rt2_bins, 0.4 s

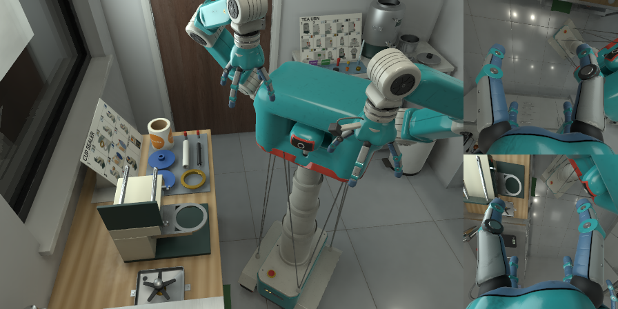R 338 -105 690, 0 0 -100, 0 100 0, 126, tips 0 -73 123, 72 0 123, 0 72 123, -72 0 123. L 399 225 651, 0 0 -100, 0 -100 0, 126, tips 0 73 123, 73 0 123, 0 -73 123, -73 0 123. Base. Camera 989 277 1190, -59 -40 -70, -53 85 -3

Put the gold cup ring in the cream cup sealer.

0 128 128 128 128 128 128 0 128 128 128 128 128 128 128 128 128 128 128 128 128 128 128 128 128 128 0 128 128 128 128 128 128 128 128 128 128 128 128 159 133 79
